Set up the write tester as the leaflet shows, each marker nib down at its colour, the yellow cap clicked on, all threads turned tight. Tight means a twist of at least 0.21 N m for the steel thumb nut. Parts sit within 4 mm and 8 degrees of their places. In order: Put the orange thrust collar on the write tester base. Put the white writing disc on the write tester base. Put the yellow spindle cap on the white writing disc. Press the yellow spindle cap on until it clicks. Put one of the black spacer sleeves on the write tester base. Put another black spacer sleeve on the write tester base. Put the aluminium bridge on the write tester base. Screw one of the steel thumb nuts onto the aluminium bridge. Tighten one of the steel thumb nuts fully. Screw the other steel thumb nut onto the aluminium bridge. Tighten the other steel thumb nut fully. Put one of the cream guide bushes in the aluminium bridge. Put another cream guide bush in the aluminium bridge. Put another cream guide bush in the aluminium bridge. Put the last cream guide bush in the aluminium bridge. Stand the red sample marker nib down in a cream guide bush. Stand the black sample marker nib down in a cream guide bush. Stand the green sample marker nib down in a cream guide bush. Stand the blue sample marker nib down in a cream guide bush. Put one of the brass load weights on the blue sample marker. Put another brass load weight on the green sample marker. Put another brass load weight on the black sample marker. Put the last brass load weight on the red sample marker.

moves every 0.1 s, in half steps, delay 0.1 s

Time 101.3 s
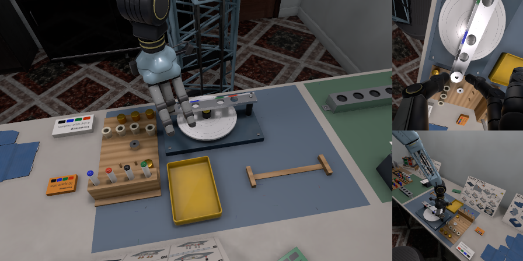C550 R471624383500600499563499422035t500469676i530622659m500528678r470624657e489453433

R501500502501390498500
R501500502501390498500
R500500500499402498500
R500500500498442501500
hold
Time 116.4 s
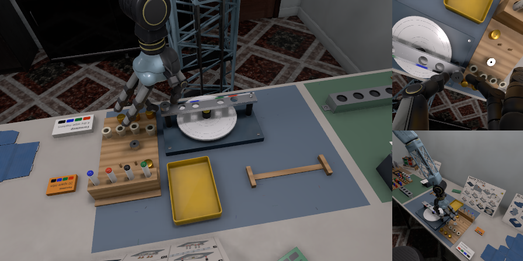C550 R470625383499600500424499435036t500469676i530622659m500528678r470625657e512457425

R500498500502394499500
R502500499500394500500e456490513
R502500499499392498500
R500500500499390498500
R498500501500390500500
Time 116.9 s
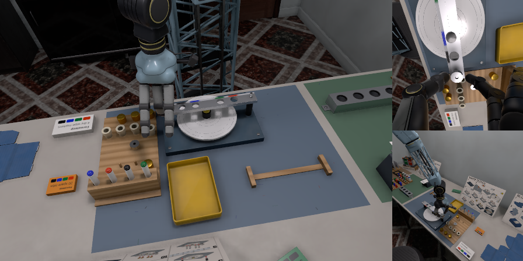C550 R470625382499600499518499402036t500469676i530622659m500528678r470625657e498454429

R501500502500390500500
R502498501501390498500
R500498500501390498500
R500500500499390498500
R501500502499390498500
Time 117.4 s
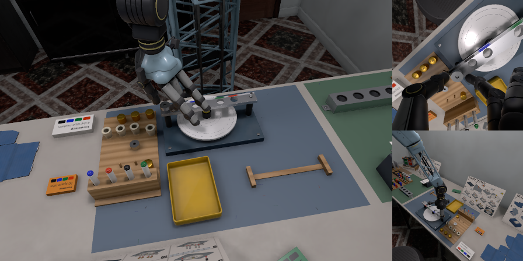C550 R470625383500600499595500468036t500469676i530622659m500528678r470625657e484453434

R501500502499396498500
R500500500500432500500
R500500500500476500500
hold
R500500500
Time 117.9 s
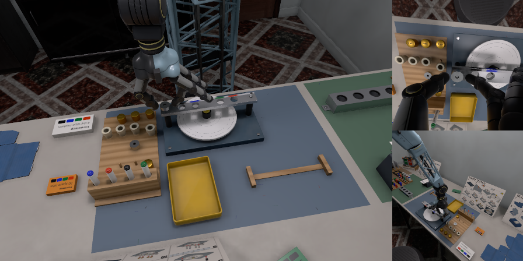C550 R471625383500600500598500519036t500469676i530622659m500528678r470625657e477454437

hold
hold
hold
R500502500
hold
hold
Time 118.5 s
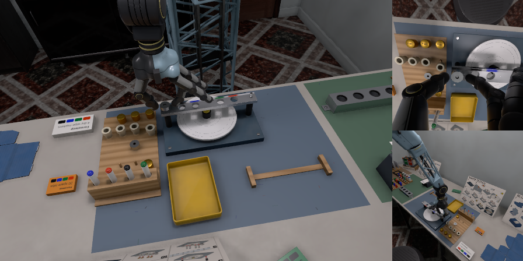C550 R471625383501600500598499518036t500469676i530622659m500528678r470625657e477454436

hold
R502502501t500502500i500503497m500498500
R502504501t500505500m500495500
R500504500t500506500m500494500
R500502500500506500500t500501500i500503497m500494500
R500500500500542500500m500494500e527498492
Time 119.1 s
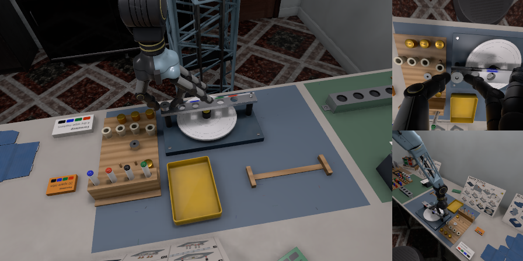C550 R471626383501600500599499516027t500473676i530621660m500523678r470625657e477454436

R502500499500580500500t500506498i500503497m500492497r500499501
R502500499499598502500t500518494i500500499m500477490r500495504
R498500501501602502500t500528489i500497503m500465482r500493506
R500498500500602500500t500530487i500494505m500461479r500492506
R500498500500602500500i500494505m500460479r500492506
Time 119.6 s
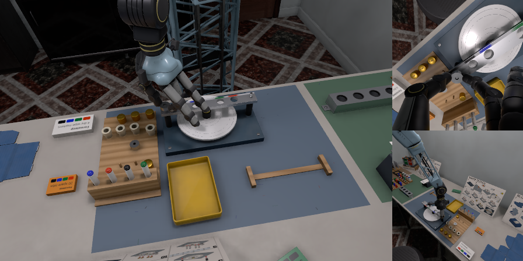C550 R470626383500600499576499435022t500474676i530617664m500520678r470618662e489454432

R500498500501600502500t500529487i500493505r500492506
R500498500501600502500i500494504r500492505
R500498500501600502500i500496503r500492505
R500498500500600500500i500495503r500492505
R501498502500600500500i500496502r500492505e557508481
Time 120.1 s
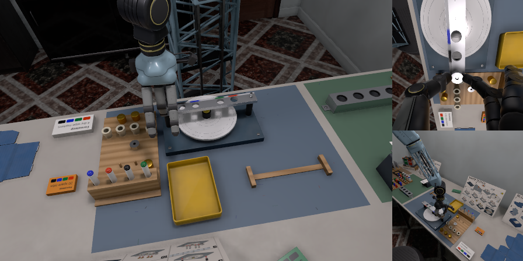C550 R470626383500600499489499401022t500475676i530608670m500520678r470606671e501455428

R501498502501602502500i500498501r500492505
R502498501501602502500i500497502m500460478r500494503
R501498502501596502500i500495502
R500498500500580500500i500497502
R502498499500564500500i500498501r500498501
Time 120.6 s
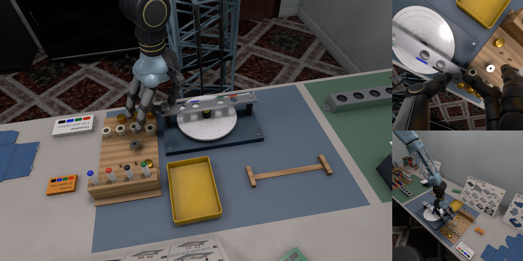C550 R470626383499600500415499447022t500475675i530601674m500521678r470597675e515459423

R501498502500558500500i500497501r500497501
R500498500502556499500i500499500
R502498499502556499500i500498501
R502498499500554500500i500496501
R502498501500554500500
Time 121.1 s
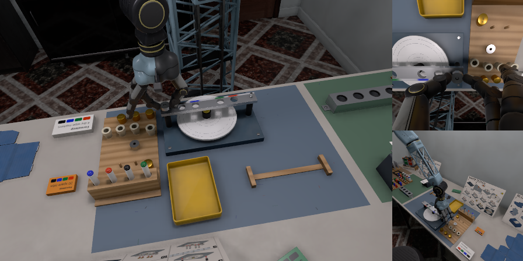C550 R470626383500600501400500499022t500475675i530598675m500521678r470594676e523462420

R502496501500556500500
R502496499500556500500
R502498499500556500500
R500498500500556500500
R502496499500556500500
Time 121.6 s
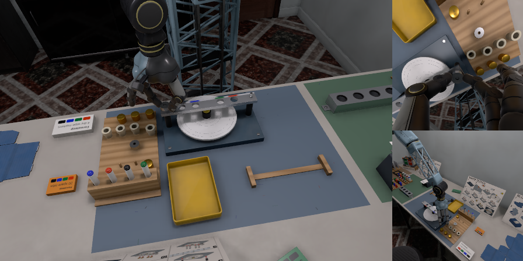C550 R470626383500600501414500550022t500475675i530595676m500521678r470594676e531466418

R502496499500556500500e533518492
R502496499500556500500
R502496499500556500500
R502496501500556500500
R501496502500556500500
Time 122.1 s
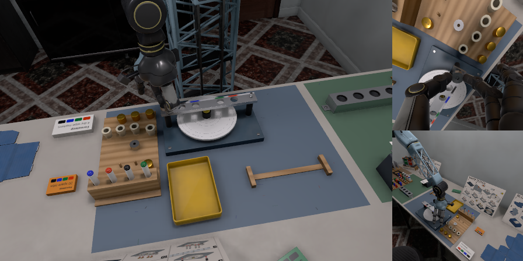C550 R470626383501600501451499587022t500476675i530595676m500521678r470594676e539471416

R502496501500556500500
R502496499500556500500
R500496500499554502500
R496498499499542502500e521516494
R494496500500528500500
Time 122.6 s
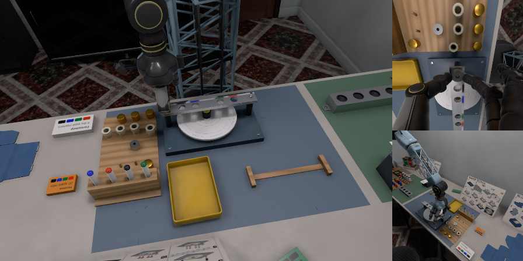C550 R471626383501600501497499600022t500476675i530595675m500521678r470594676e545475414

R494496500500520500500
R496498501498520501500
R498498501498520501500
R498498501500520500500
R496498501500520500500
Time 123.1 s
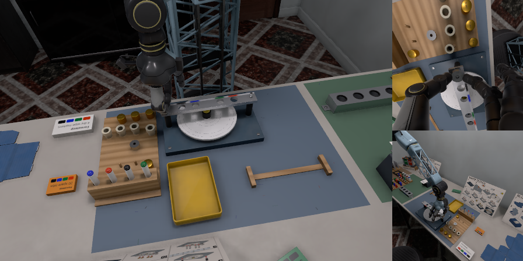C550 R472626383501600500516499599021t500476675i530595675m500521677r470594676e547477414

R494498502500518500500
R492498502500518500500
R492498502501520502500
R493498504501520502500
R491498505501522502500
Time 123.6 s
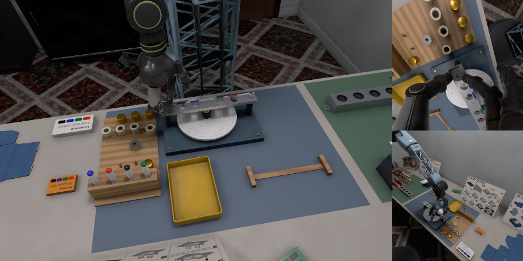C550 R472626382501600500533499594020t500477675i530595675m500520677r470594676e549478413

R491498505500534500500e515512495
R498500501500500500500
hold
hold
hold
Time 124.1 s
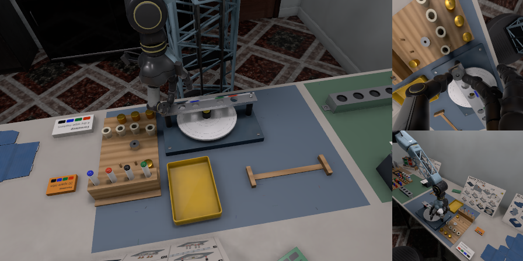C550 R472626382502600500537499593019t500477675i530595675m500520677r470594676e550479413

hold
R497498503t500525489i500499501m500462480
R497496503t500512496m500481493
R497494503t500500499i500500499m500499500
R497494503t500499500i500500499m500501500
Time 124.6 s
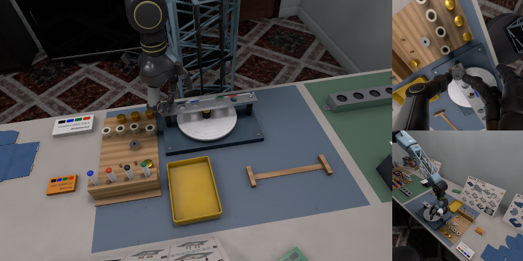C550 R472626382501600500538499593021t500476675i530594676m500521678r470594676e550479413

hold
Rt500500499i500501500m500500499
Rt500499500i500503499m500501500r500502499
Rt500495500i500506498m500505500r500506497
Rt500493500i500513493m500507500r500516491
Ri500516491m500505500r500520488
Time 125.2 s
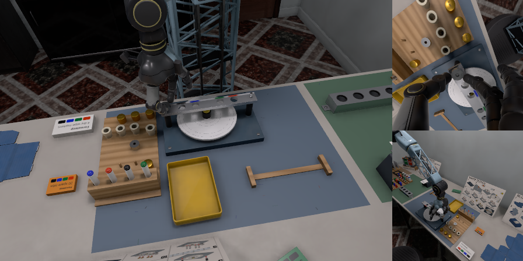C550 R472625383501600500537499593029t500472675i530599674m500525678r470598675e550479413

Rt500498500i500516490r500519488
Rt500500501i500513491r500514490
Ri500511492r500509493
R500498500500494500500i500508494
R499498502500462500500r500503497
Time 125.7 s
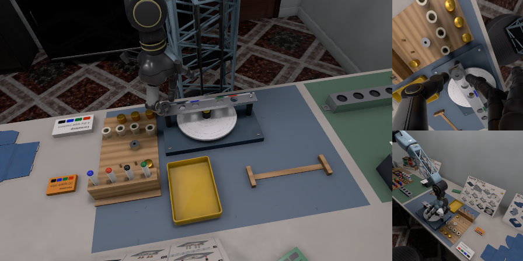C550 R472625383501600500537499593036t500469676i530622659m500528678r470622659e550478414

R497500503500428500500
R495500504500414500500
R497498503500412500500
R499498502500412500500
R496498501499410498500
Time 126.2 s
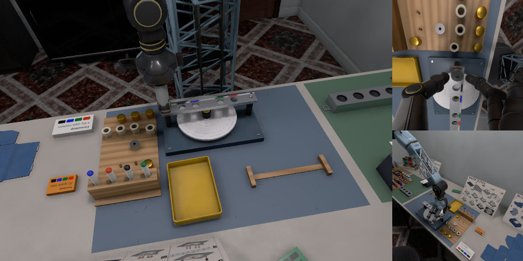C550 R471625383500600501468499595036t500469676i530624657m500528678r470624657e540470417

R496498499499408498500e456472513
R496498499500408500500
R499498498500406500500
R498498499499404498500
R498498499499402498500
